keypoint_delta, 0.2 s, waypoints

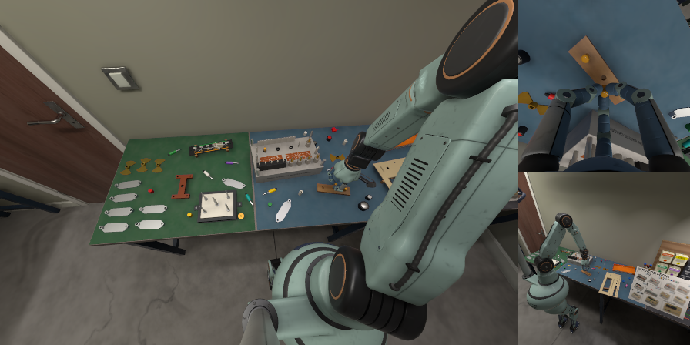R 328 659 323, 0 100 -1, -96 0 -29, 6, tips 0 -10 146, 10 6 146, -9 5 146. Base. Head -5 60. Camera 713, 0 87 50, 100 0 0

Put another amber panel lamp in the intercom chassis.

R478458516494500498506500502t500513493i484491490m516491489 E499499
